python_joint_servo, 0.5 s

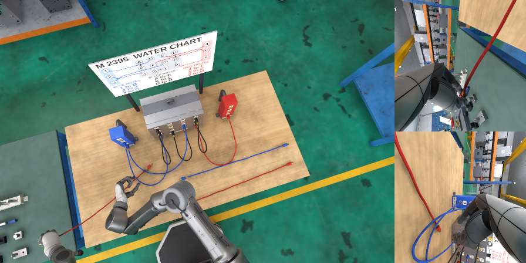R joints 97 2 -106 93 48 -99 77, 591 127 120, 33 -70 -64, 90 43 0, 14, tips 15 29 134, 17 72 136, 7 47 80, -11 43 71. L joints 71 103 -121 134 1 -76 73, 442 599 136, -5 77 -64, -100 -7 0, 1, tips 17 -39 134, 18 -64 136, 7 -48 68, -11 -46 60. Torso joints 731. Base. Camera 459 -161 1350, 23 -8 -97, -30 -95 1
right.servo_j([1.692, 0.030, -1.853, 1.626, 0.837, -1.734, 1.339])
right.gripper.move(0.014)
right.move_thumb(0.015, 0.029, 0.134)
right.move_index(0.017, 0.072, 0.136)
right.move_middle(0.007, 0.047, 0.080)
right.move_ring(-0.011, 0.043, 0.071)
left.servo_j([1.235, 1.800, -2.108, 2.333, 0.025, -1.320, 1.276])
left.gripper.move(0.001)
left.move_thumb(0.017, -0.039, 0.134)
left.move_index(0.018, -0.064, 0.136)
left.move_middle(0.007, -0.048, 0.068)
left.move_ring(-0.011, -0.046, 0.060)
torso.move(0.731)
base.move(0.000, 0.000, 0.000)

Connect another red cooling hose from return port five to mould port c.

right.servo_j([1.602, -0.170, -1.825, 1.274, 0.839, -1.731, 1.260])
right.move_thumb(0.016, 0.029, 0.134)
right.move_middle(0.007, 0.047, 0.081)
left.servo_j([1.266, 2.176, -2.042, 2.393, 0.000, -0.985, 1.026])
left.gripper.move(0.000)
left.move_thumb(0.025, -0.083, 0.109)
left.move_index(0.026, -0.022, 0.110)
torso.move(0.730)
